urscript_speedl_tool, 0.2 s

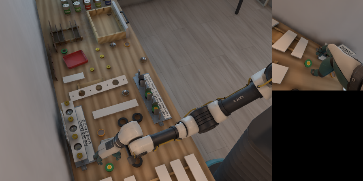R -119 1071 419, -1 100 -1, -98 -2 -20, 58, tips 15 10 124, 24 83 126, 6 83 125, -10 41 66, -21 39 59. Base. Camera 1158, 0 80 60, 100 0 0

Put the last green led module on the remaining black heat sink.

speedl(in_tool([0.011, 0.011, 0.085, 0.01, 0.01, 0.04]), a=5)
rq_move(100)
set_thumb([0.000, 0.000, 0.000])
set_index([0.000, 0.000, 0.000])
set_middle([0.000, 0.000, 0.000])
set_ring([0.000, 0.000, 0.000])
set_little([0.000, 0.000, 0.000])
set_base([0.000, 0.000, 0.00])
